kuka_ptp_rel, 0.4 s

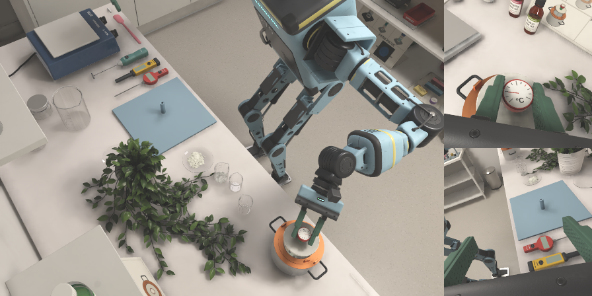R joints 92 41 -29 79 -58 98 -47, 534 -223 1157, -12 89 -44, 99 9 -8, 110. L joints 131 108 -100 112 -133 56 53, 432 686 1045, 66 49 -57, 61 -79 3, 34. Torso joints 420. Camera 815 905 2022, -27 -47 -84, -89 45 4

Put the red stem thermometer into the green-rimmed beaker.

L: PTP_REL {A1 -0.06, A2 0.08, A3 -0.05, A4 0.08, A5 -0.24, A6 -0.18, A7 0.14}
L: GRIP(70.4)
